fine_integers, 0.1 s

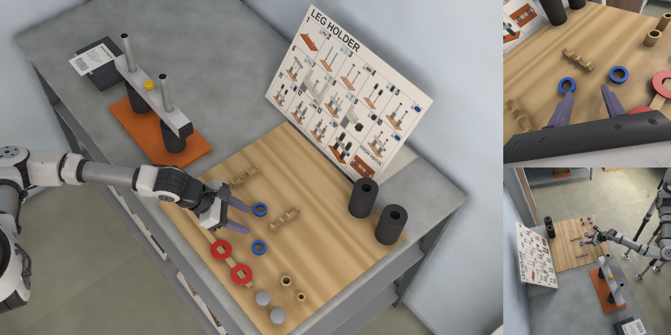R 754 -78 816, 53 -52 -67, -69 -72 0, 50. Camera 324 -583 2039, 37 41 -83, 74 -67 0
75369,-7779,81591,24314,-9792,10741,4979

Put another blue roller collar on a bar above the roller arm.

75430,-7743,80732,24325,-9783,10754,4979
